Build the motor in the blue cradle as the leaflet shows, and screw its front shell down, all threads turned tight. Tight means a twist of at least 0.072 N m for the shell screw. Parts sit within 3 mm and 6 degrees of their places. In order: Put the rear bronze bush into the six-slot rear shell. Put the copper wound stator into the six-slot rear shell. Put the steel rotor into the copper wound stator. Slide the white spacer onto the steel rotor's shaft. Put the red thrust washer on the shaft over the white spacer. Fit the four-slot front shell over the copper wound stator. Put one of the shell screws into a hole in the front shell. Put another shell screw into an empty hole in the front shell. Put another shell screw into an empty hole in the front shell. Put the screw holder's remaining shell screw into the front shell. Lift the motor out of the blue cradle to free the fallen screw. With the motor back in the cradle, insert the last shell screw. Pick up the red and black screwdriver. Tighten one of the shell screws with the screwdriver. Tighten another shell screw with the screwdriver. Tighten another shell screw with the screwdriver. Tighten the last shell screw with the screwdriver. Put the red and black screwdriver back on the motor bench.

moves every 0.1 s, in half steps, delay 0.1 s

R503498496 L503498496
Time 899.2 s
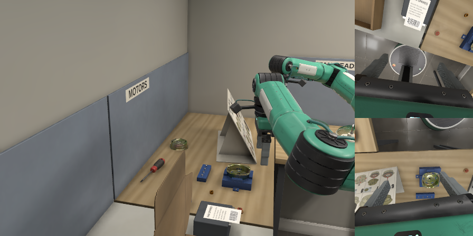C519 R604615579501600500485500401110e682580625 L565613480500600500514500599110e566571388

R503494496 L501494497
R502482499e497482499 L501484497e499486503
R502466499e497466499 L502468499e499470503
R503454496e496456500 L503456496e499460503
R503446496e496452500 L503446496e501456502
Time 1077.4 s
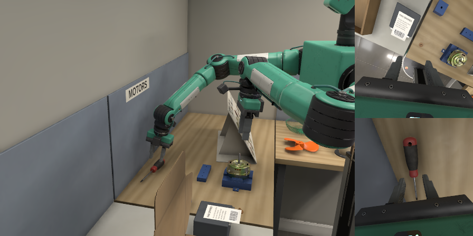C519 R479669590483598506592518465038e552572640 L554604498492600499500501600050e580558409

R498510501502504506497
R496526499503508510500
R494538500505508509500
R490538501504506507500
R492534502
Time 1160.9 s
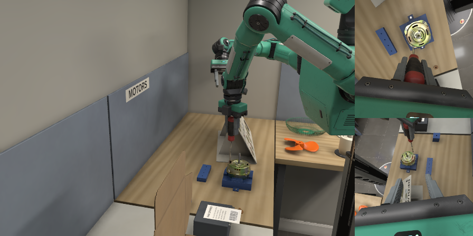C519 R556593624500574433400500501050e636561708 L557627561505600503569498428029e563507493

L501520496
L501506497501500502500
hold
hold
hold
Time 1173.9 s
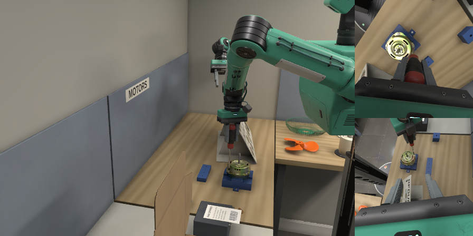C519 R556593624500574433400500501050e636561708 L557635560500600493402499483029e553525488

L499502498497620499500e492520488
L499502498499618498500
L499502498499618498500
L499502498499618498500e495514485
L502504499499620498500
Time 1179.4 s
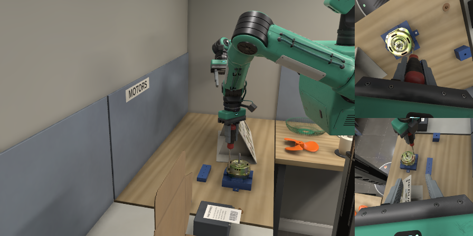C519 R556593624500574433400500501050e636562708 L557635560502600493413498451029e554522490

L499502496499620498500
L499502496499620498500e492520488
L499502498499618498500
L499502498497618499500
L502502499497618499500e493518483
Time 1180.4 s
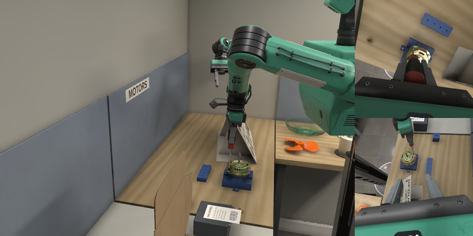C519 R556593624500574433400500501050e635562708 L556635560493600501525500597029e550532480

L504502499499618498500
L506502498500618500500
L506502498500610500500
L504494499499562498500
L502488499499504498500e503492501
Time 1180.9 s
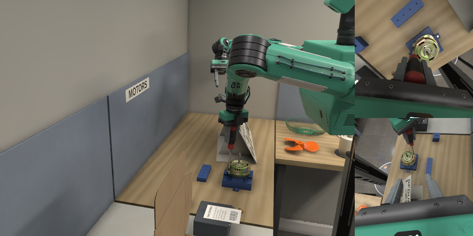C519 R556593624500574433400500501050e636561708 L557635561498600506592499538029e549536475

L501488497500448500500
L501494497501408502500
L501498497501390502500e503482522
L501498496501386502500
L501498496500386500500
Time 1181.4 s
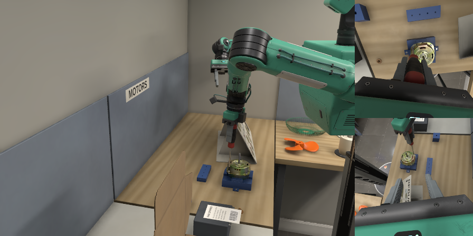C519 R556593624500574433400500501050e636561708 L556633561494600503546500589029e550532478

L501498496500388500500e505484522
L501498496501388502500
L505498494501386502500
L505496494501386502500e504488520
L503496495501386502500
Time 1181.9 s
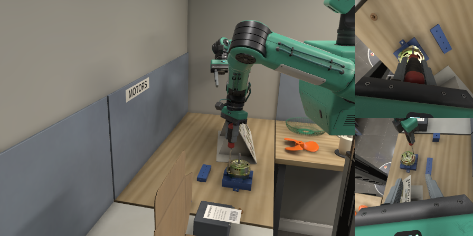C519 R556593624500574433400500501050e636562708 L557634560494600495444501583029e552528484

L503498497503388501500e506486519
L505500496503388501500
L506498498501386502500
L504498499501386502500e507484517
L504498499501388502500
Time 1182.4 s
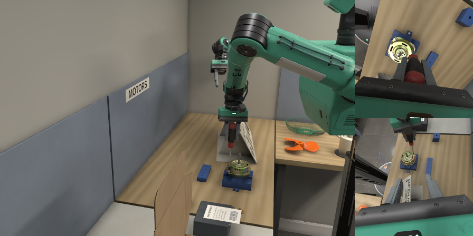C519 R556593624500574433400500501050e636561708 L557634560501600492402499480029e554522489

L506496498501386502500
L504498499501386502500e511478515
L504498501503388501500
L503498501501388502500e516472518
L502498499500388500500
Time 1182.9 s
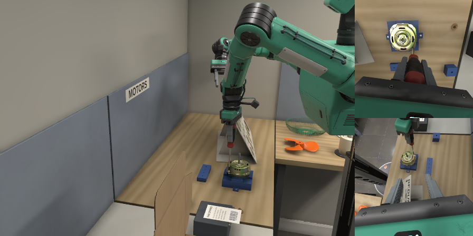C519 R556593624500574433400500501050e636561708 L558633560506600496461499408029e557517492

L502496499500386500500e523466526
L502498499501394502500
L502504499501438502500
L504510499
L503508497
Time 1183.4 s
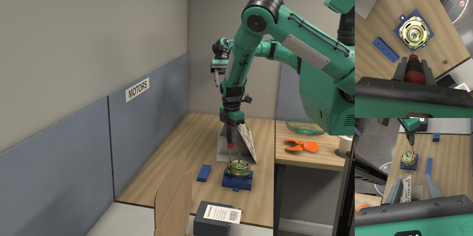C519 R556593624500574433400500501050e635562708 L558634560506600501541498409029e562509499

hold
hold
hold
L503502497500550500500
L503502495499598498500
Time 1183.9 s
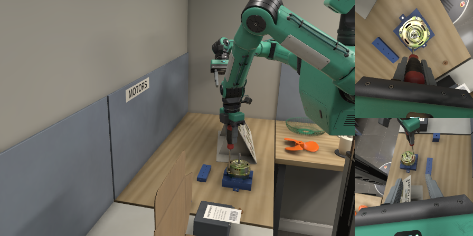C519 R556593624500574433400500501050e635562708 L558635560506600501536498407029e562509499

L501502496499616498500
L500502494499618498500
L500502494499618498500
L501502496499620498500e483532485
L501502496499620498500
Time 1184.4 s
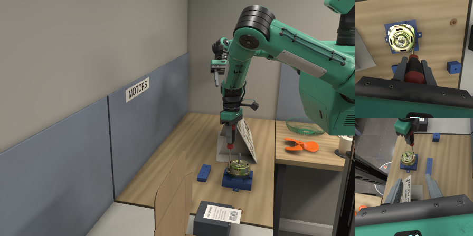C519 R556593624500574433400500501050e635562708 L557635560504600494434498425029e556519492

L501502496499618498500
L499502496499618498500
L499502496499618498500e490524488
L499502498499618498500
L499502498499620498500
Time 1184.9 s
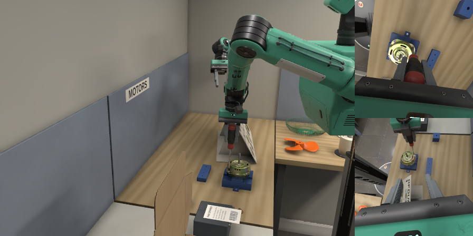C519 R556593624500574433400500501050e635562708 L557635560497600493403499525029e553525489

L499502498499620498500e493518483
L501502497499618498500
L502502499497618499500
L502502499497618499500e493520483
L502502499499618498500
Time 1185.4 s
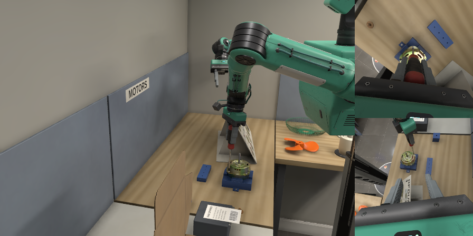C519 R556593624500574433400500501050e635562708 L556635560493600498480500598029e551529484

L504502499499620498500
L504502499497620499500e495522483
L504504499497618499500
L504504499497618499500e495520483
L506502498499610498500
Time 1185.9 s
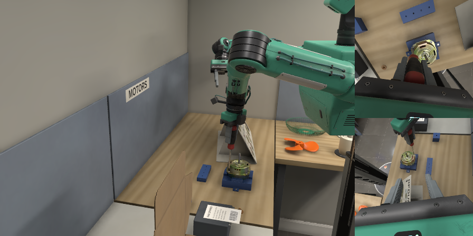C519 R556593624500574433400500501050e636562708 L557635561497600505585500553029e550534477

L503496497499562498500
L503490497500504500500
L501488497500448500500
L501492497501408502500e505476515
L501498497501390502500e505476523
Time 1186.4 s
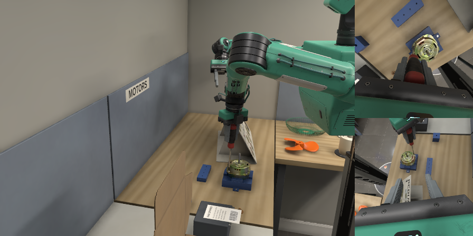C519 R556593624500574433400500501050e636562708 L557634561496600505579500562029e550533477

L501498496501386502500
L501498496500386500500e503488522
L501498496503388501500
L501498496503386501500e505484523
L503498495501386502500
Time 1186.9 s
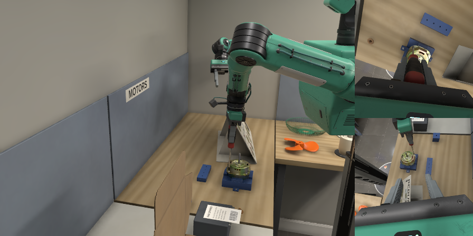C519 R556593624500574433400500501050e636561708 L556634560493600499483500599029e552528483

L503496497501388502500
L505498496501388502500e504490520
L505498494503386501500e507486523
L503498497503386501500
L503496497502386499500e507486517
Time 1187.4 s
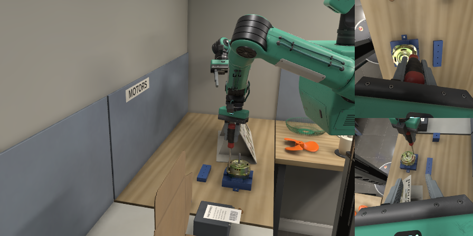C519 R556593624500574433400500501050e636561708 L557634560497600493405499532029e553524488

L505498496500386500500
L506498498501388502500
L506498498501388502500
L504498499501388502500e512478517
L504498499501388502500
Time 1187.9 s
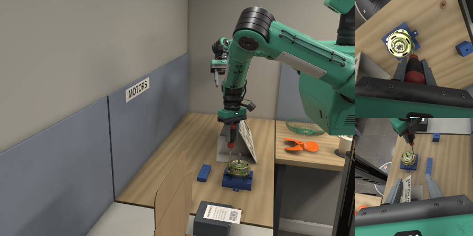C519 R556593624500574433400500501050e636562708 L557634560504600493420499440029e555520491

L504496501501386502500
L503496501501386502500
L503498501501388502500e522468529
L502500499500396500500
L502504499500436500500
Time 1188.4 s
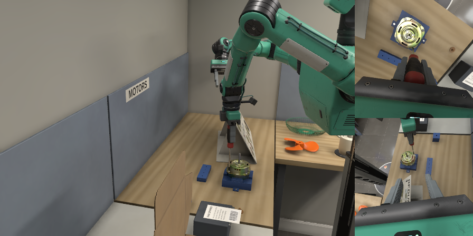C519 R556593624500574433400500501050e636562708 L557634560507600499514498401029e561511497

L501510497
L501508497
hold
L503502497
hold
L503502497500508500500
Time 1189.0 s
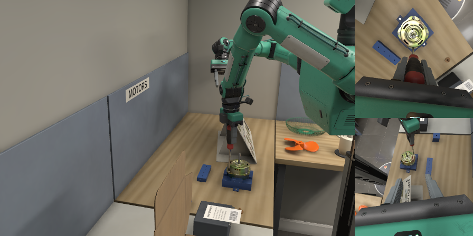C519 R556593624500574433400500501050e635561708 L557635560507600500531498405029e562509500

L503502497500538500500
L503502495500570500500
L503502495499584498500
L503502495501586497500
L503502495501588497500
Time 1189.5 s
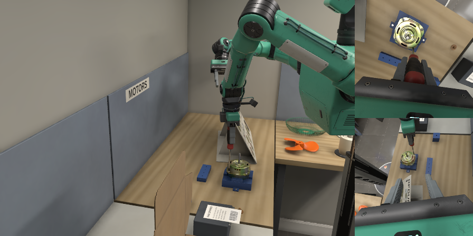C519 R556593624500574433400500501050e635561708 L557635560506600497481498402029e558515495

L503502495499588498500e483530486
L501502496499588498500
L501502496499588498500
L501502496499588498500
L501502496499588498500e489522491
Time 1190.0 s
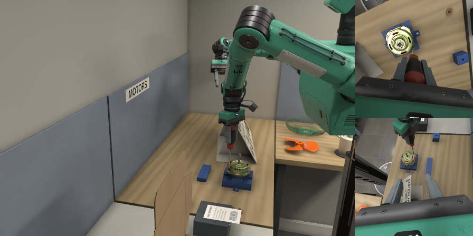C519 R556593624500574433400500501050e636561708 L557635560503600493420498440029e555520492

L501502496499588498500
L501502496499588498500
L501502497499588498500
L501502497499588498500e493518492
L501502497499588498500
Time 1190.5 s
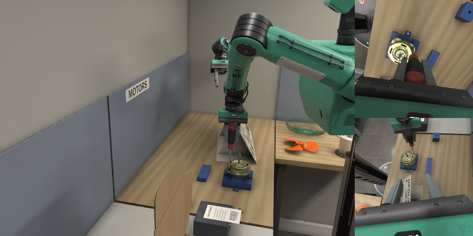C519 R556593624500574433400500501050e635561708 L557635560497600493403499524029e553524489

L499502498499588498500
L499502498499588498500
L501502497499588498500e494514489
L501502497500588500500
L501498497500490500500
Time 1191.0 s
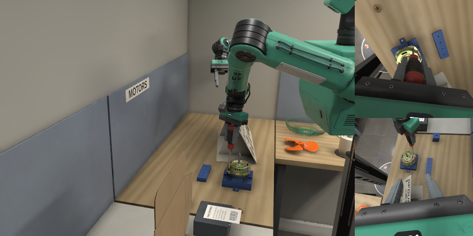C519 R556593624500574433400500501050e635561708 L556635560494600497451500587029e552527485

hold
hold
hold
hold
L503500497500538500500
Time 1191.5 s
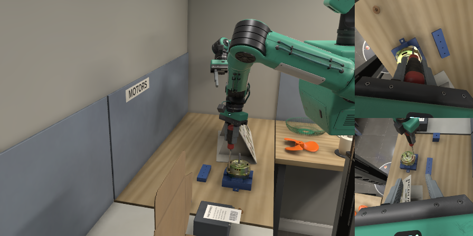C519 R556593624500574433400500501050e636561708 L556635560494600496440500580029e552527485

L503502497500570500500e498508492
L503502497500552500500
L501502497498520501500
hold
hold
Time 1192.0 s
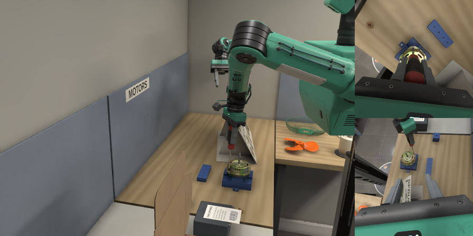C519 R556593624500574433400500501050e636562708 L556635560493600498470500596029e552528484

L503500495500492500500
L503498495500486500500
L503488497500490500500
L503476497498488501500
L506458498498454501500
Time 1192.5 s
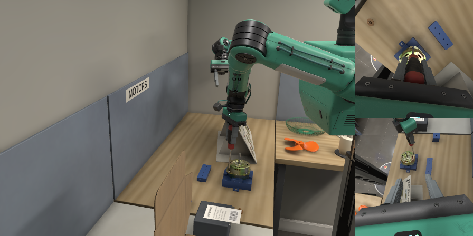C519 R556593624500574433400500501050e635562708 L556634560493600498464500593029e552527484

L514446498500416500500
L526458496503396501500e519458513
L538482494501390502500e518460524
L547494496500388500500e516468531
L547496498501386502500e518468530
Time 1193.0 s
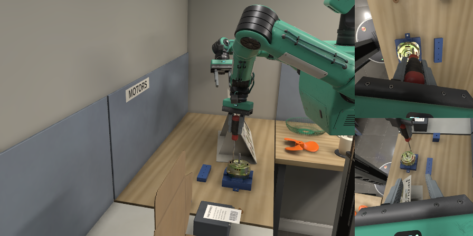C519 R556593624500574433400500501050e636562708 L561625559496600493410500544029e556517487

L545498503501386502500e520468531
L540498508503386501500e522470535
L536498514503386501500e522470537
L530498516500386500500e525470540
L526498521500386500500
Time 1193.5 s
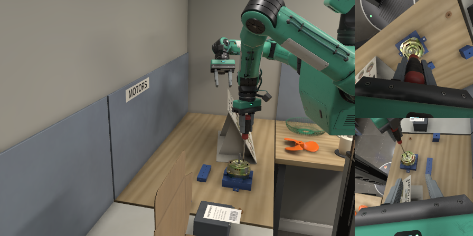C519 R556593624500574433400500501050e635561708 L572625561503600493419499442029e562508496

L523498526501386502500
L521500527501386502500
L521500527503388501500
L519504526501394502500e517492534
L515512522500408500500e485520511
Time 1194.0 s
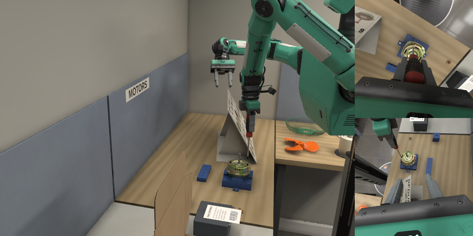C519 R556593624500574433400500501050e635562708 L578625569507600500523498403029e573498511

L510524512502446499500e469538501
L504530501502482499500e468542498
L501520497e481528500
Le494510502
hold
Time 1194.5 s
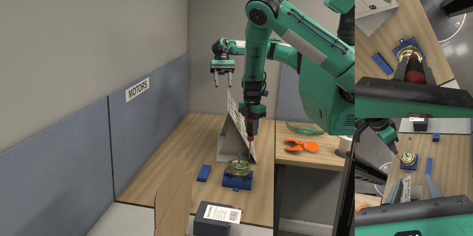C519 R555593624500574433400500501050e635562708 L580631572507600502554498416029e568505511

hold
L503506497e489514499
L501512496500502500500e482524495
L501514496500504500500e482526495
L503514495500514500500e475534487
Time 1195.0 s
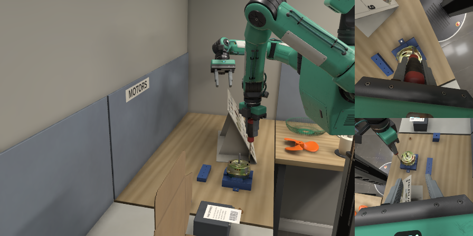C519 R556593624500574433400500501050e635562708 L580633572507600502553498415029e566508510

L503508495500552500500e456558466
L503508495500594500500e451568463
L502508493499612498500
L500508494499616498500
L502508493499618498500
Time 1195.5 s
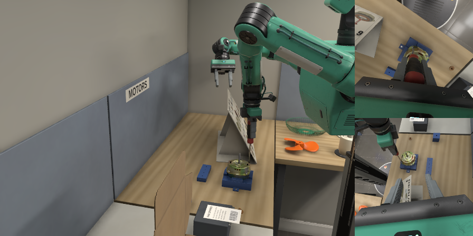C519 R556593624500574433400500501050e635561708 L580634571507600498497498400029e558518504

L503508495500618500500
L501508496499618498500
L501508496499618498500e490528501
L500508494499618498500e492522500
L499508496499618498500e492522500
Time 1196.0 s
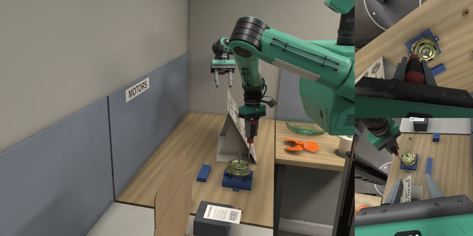C519 R556593624500574433400500501050e635562708 L580633571502600493409499458029e554526502

L499508496497618499500e492522500
L499508498498618501500e494518500
L499508498500618500500e495516497
L499508498500618500500e494514495
L499508498500618500500e493516492
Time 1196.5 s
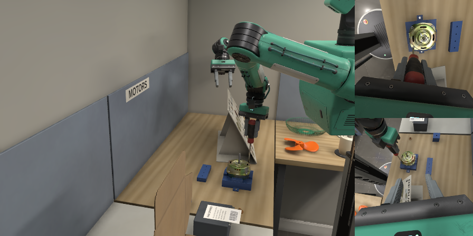C519 R556593624500574433400500501050e635562708 L579633571496600494422500562029e552530500

L500508500500618500500e495514491
L500508500500618500500e494514489
L503508501500618500500e494514489
L503510501500618500500e494514487
L504510501502612499500e493516485
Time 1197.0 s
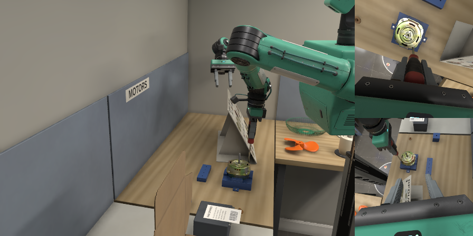C519 R556593624500574433400500501050e635562708 L579634571493600501531501595029e551532496

L504510499501586497500
L504510499501558497500
L504508499501542497500
L504504499500538500500
L506504498500540500500
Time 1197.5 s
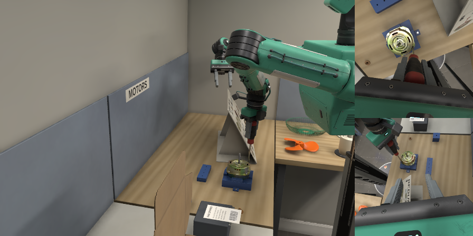C519 R556593624500574433400500501050e635561708 L579634572497600505580500561029e550534494

L505504496500536500500
L503498497500516500500
L503492497500488500500
L501490497500444500500e504486507
L501492497502406499500e507484515
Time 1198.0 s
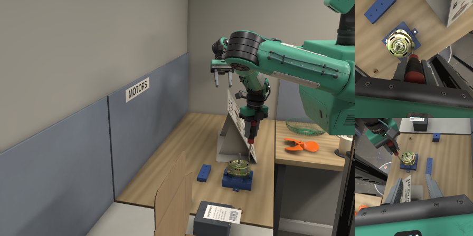C519 R556593624500574433400500501050e635561708 L579634572497600505589500546029e550535493

L501496497501390502500e505486517
L501498496501386502500
L501500496501386502500e506490519
L501498496502388499500
L503498495502388499500
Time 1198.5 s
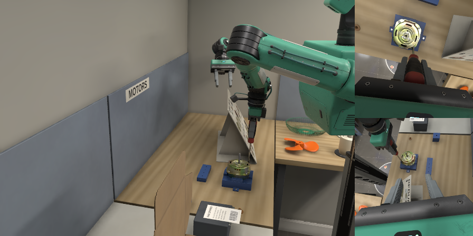C519 R556593624500574433400500501050e635562708 L579633571493600500510500599029e552531497

L503498495501386502500e505490517
L503498495501386502500
L503498497501386502500
L505498496501388502500e506490511
L505498496501388502500
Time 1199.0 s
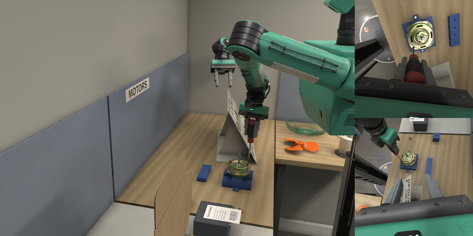C519 R556593624500574433400500501050e635561708 L579633571496600494418500557029e553529501

L503498497501386502500e506486506
L503498497503386501500
L506498498503386501500e508484504
L506498498500388500500
L504498499500388500500
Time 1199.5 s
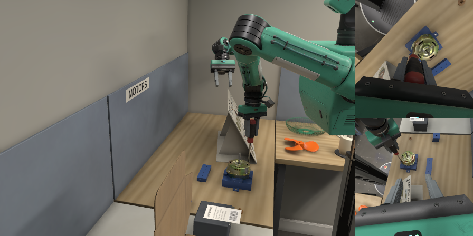C519 R556593624500574433400500501050e635562708 L580633571503600493411499454029e555524502

L504498501501386502500e516470512
L504498501501386502500
L504498501501388502500
L502498499500388500500
L502498499500394500500
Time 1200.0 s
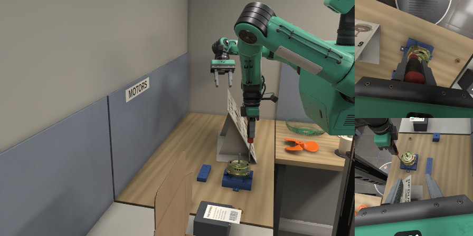C519 R556593624500574433400500501050e635562708 L580633571507600498498498400029e560516505

L501504497501436502500
L502510499e496508508
L502508499
L501508497
hold
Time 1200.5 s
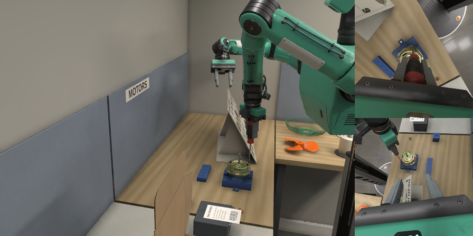C519 R556593624499574433400500501050e635561708 L580634571506600501546498411029e563511508

hold
L501508497500550500500
L503508495499600498500
L500508494501618497500
L502508493501620497500
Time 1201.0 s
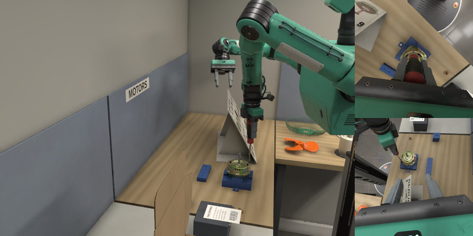C519 R556593624500574433400500501050e635561708 L580634571507600498501498400029e558518504

L503508495499620498500
L501508496499620498500
L501508496499620498500e487532498
L498508494499620498500e489528499
L499508496499620498500e489528497
